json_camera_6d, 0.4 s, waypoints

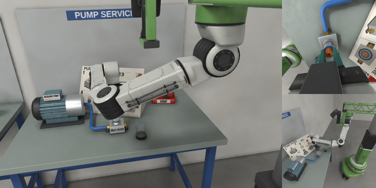R -136 84 1100, 3 91 42, -14 -41 90, 26. Base. Camera 1508, -3 -91 -42
{"arm": {"position": [-0.136, 0.084, 1.100], "rotation": [-0.990, 0.084, -0.110, -0.135, -0.408, 0.903], "gripper": 0.026}, "base": [0.000, 0.000, 0.000]}

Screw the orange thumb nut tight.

{"arm": {"position": [-0.136, 0.084, 1.101], "rotation": [-0.754, -0.253, 0.606, 0.656, -0.333, 0.677], "gripper": 0.000}, "base": [0.000, 0.000, 0.000]}
